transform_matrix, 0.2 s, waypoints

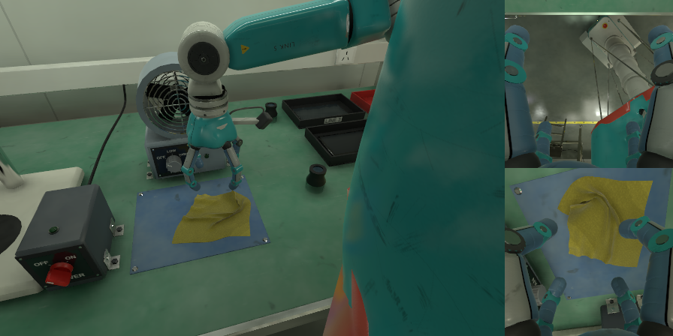R 374 -381 90, 0 1 -100, 21 98 1, 78, tips 0 -46 123, 45 0 123, 0 45 123, -45 0 123. L 353 -33 531, 0 0 -100, 0 -100 0, 126, tips 0 73 123, 73 0 123, 0 -73 123, -73 0 123. Camera 119 -75 408, 39 -68 -62, -87 -50 0
right matrix: -0.978 0.209 0.002 0.374 0.209 0.978 0.015 -0.381 0.001 0.015 -1.000 0.090; gripper: 0.078; thumb: 0.000 -0.046 0.123; index: 0.045 0.000 0.123; middle: 0.000 0.045 0.123; ring: -0.045 0.000 0.123
left matrix: 1.000 -0.001 -0.001 0.353 -0.001 -1.000 0.000 -0.033 -0.001 0.000 -1.000 0.531; gripper: 0.126; thumb: 0.000 0.073 0.123; index: 0.073 0.000 0.123; middle: 0.000 -0.073 0.123; ring: -0.073 0.000 0.123

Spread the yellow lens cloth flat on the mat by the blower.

right matrix: -0.975 0.224 0.002 0.379 0.224 0.974 0.014 -0.378 0.001 0.014 -1.000 0.082; gripper: 0.070; thumb: 0.000 -0.041 0.123; index: 0.040 0.000 0.123; middle: 0.000 0.041 0.123; ring: -0.040 0.000 0.123
